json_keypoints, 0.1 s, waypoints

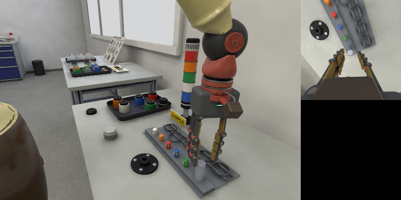R 457 -433 108, 0 1 -100, 72 -70 -1, 46. Camera 93 -549 405, 71 58 -39, 63 -77 1
{"arm": {"points": [457.2, -434.6, 228.0, 432.9, -410.3, 108.3, 480.7, -456.6, 107.7]}}

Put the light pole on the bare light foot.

{"arm": {"points": [456.5, -434.0, 223.0, 432.2, -409.7, 103.3, 479.9, -455.9, 102.7]}}
